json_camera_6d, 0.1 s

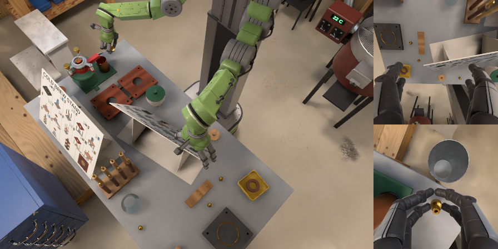R -421 -419 1456, -21 37 91, 28 -86 42, 0, tips 19 -10 143, 18 6 141, -18 18 145, -18 -18 145. L 27 81 930, -2 43 90, -70 -65 29, 126, tips 18 74 147, 18 -74 147, -18 -74 147, -18 74 147. Base. Camera 1188, 3 -43 -90
{"right": {"position": [-0.421, -0.419, 1.456], "rotation": [-0.937, -0.343, -0.072, 0.284, -0.863, 0.418], "gripper": 0.000, "thumb": [0.019, -0.010, 0.143], "index": [0.018, 0.006, 0.141], "middle": [-0.018, 0.018, 0.145], "ring": [-0.018, -0.018, 0.145]}, "left": {"position": [0.027, 0.081, 0.930], "rotation": [-0.715, 0.625, -0.313, -0.699, -0.654, 0.290], "gripper": 0.126, "thumb": [0.018, 0.074, 0.147], "index": [0.018, -0.074, 0.147], "middle": [-0.018, -0.074, 0.147], "ring": [-0.018, 0.074, 0.147]}, "base": [0.000, 0.000, 0.000]}

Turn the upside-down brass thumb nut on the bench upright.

{"right": {"position": [-0.417, -0.423, 1.452], "rotation": [-0.889, -0.401, -0.222, 0.283, -0.862, 0.421], "gripper": 0.000, "thumb": [0.019, -0.011, 0.142], "index": [0.018, 0.006, 0.141], "middle": [-0.018, 0.005, 0.140], "ring": [-0.018, -0.005, 0.141]}, "left": {"position": [0.027, 0.081, 0.930], "rotation": [-0.715, 0.625, -0.313, -0.699, -0.654, 0.290], "gripper": 0.126, "thumb": [0.018, 0.074, 0.147], "index": [0.018, -0.074, 0.147], "middle": [-0.018, -0.074, 0.147], "ring": [-0.018, 0.074, 0.147]}, "base": [0.000, 0.000, 0.000]}
